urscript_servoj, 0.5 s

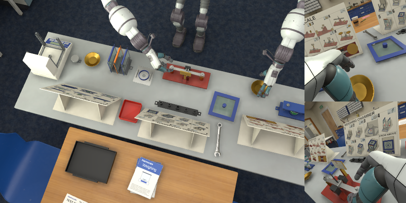R joints 93 45 -84 98 95 -24 41, 747 21 123, -25 77 -59, 96 28 -4, 26, tips 22 26 153, 22 90 155, 8 54 93. L joints 112 82 -106 91 88 -30 20, 710 595 73, 3 -20 -98, -99 -11 -1, 119, tips 21 14 152, 30 -130 153, 5 -129 155. Torso joints 441. Base. Camera 1622 269 1933, -32 -15 -94, -28 96 -6
servoj([1.6242, 0.7795, -1.4637, 1.7035, 1.6643, -0.4118, 0.7166]) # right
rq_move(200) # right
set_thumb([0.022, 0.026, 0.153]) # right
set_index([0.022, 0.090, 0.155]) # right
set_middle([0.008, 0.054, 0.093]) # right
servoj([1.9506, 1.4259, -1.8454, 1.5845, 1.5374, -0.5247, 0.3501]) # left
rq_move(0) # left
set_thumb([0.021, 0.014, 0.152]) # left
set_index([0.030, -0.130, 0.153]) # left
set_middle([0.005, -0.129, 0.155]) # left
set_torso([0.441])
set_base([0.000, 0.000, 0.0000])

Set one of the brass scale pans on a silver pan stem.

set_index([0.022, 0.089, 0.154]) # right
servoj([1.9142, 1.4042, -1.8503, 1.5600, 1.5393, -0.4839, 0.3485]) # left
rq_move(1) # left
set_thumb([0.021, 0.013, 0.152]) # left
set_index([0.029, -0.129, 0.153]) # left
set_middle([0.006, -0.131, 0.155]) # left
set_base([0.000, 0.000, -0.0001])
